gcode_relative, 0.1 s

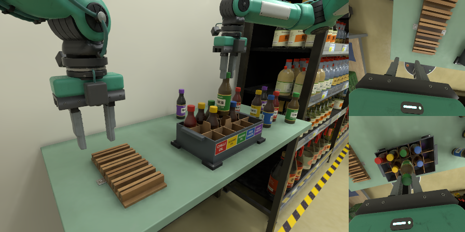R 455 -119 262, 0 0 -100, 0 -100 0, 26. L 367 341 182, 0 0 -100, 8 -100 0, 44. Base. Camera 7 407 353, 77 -53 -35, -56 -83 2

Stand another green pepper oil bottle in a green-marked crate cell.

T1 G91 G1 X0.1 Y0.1 Z-19.4 A0.0 B0.0 C0.0 S17.0
